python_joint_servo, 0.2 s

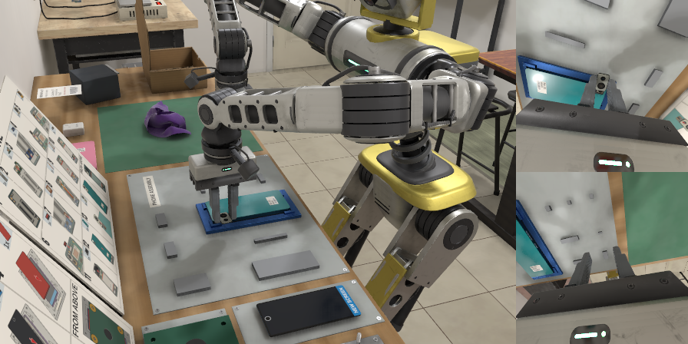R joints 122 42 -119 128 -75 72 -97, 333 -145 81, 0 0 -100, -9 -100 0, 40. L joints 107 27 -113 99 -77 73 -24, 438 92 47, 0 0 -100, 100 -3 0, 20. Torso joints 360. Base. Camera 694 853 596, -34 -80 -50, -92 39 0
right.servo_j([2.124, 0.736, -2.069, 2.231, -1.309, 1.249, -1.701])
right.gripper.move(0.040)
left.servo_j([1.866, 0.469, -1.967, 1.736, -1.345, 1.282, -0.421])
left.gripper.move(0.020)
torso.move(0.360)
base.move(0.000, 0.000, 0.000)

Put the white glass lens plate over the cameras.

left.servo_j([1.893, 0.422, -2.002, 1.721, -1.310, 1.249, 0.043])
left.gripper.move(0.018)
